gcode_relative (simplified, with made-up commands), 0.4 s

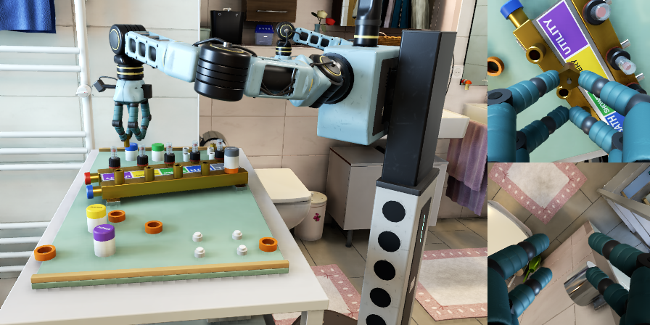R 473 -308 188, 0 0 -100, -1 100 0, 34, tips 18 -25 131, 19 25 131, -19 25 131, -19 -24 131. L 434 457 165, 1 -1 -100, 40 -92 1, 13, tips 19 15 130, 19 -14 131, -19 -6 128, -19 7 128. Base. Camera -353 1134 432, 54 -79 -31, -82 -57 4

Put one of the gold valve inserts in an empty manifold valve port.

T1 G91 G1 X-0.1 Y0.3 Z0.1 A0.0 B0.0 C0.0 S33.4
T2 G91 G1 X-9.7 Y23.5 Z-29.7 A0.0 B-0.2 C1.7 S0.0
